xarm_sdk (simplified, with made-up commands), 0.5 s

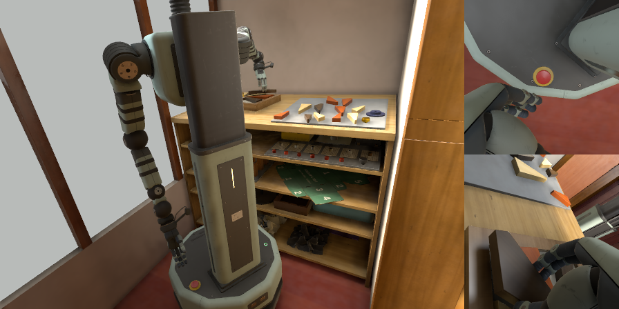R 374 -574 876, -1 -1 -100, -86 52 0, 35, tips 13 14 104, 20 63 105, 6 61 105, -9 35 47. L -79 202 419, -92 0 -39, -39 -1 92, 81, tips 13 10 103, 18 -89 104, 3 -90 105, -11 -90 102. Base. Camera -821 359 1144, 80 -45 -40, -53 -84 -10
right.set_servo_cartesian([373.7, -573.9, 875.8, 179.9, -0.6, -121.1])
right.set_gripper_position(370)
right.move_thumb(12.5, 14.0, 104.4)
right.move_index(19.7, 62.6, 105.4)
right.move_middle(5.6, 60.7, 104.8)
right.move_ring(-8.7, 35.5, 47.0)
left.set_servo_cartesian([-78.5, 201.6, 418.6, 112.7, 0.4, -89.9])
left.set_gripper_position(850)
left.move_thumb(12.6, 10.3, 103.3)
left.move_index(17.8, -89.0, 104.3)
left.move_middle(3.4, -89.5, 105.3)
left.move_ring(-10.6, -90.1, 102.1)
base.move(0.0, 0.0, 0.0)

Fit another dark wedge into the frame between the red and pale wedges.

right.set_servo_cartesian([373.0, -571.2, 864.0, 180.0, -4.3, -122.4])
right.set_gripper_position(215)
right.move_thumb(13.5, 26.6, 102.4)
right.move_index(19.1, 55.8, 104.4)
right.move_middle(5.4, 55.6, 103.4)
right.move_ring(-8.6, 35.1, 47.7)
left.set_servo_cartesian([-78.5, 201.7, 418.6, 112.7, 0.4, -89.9])
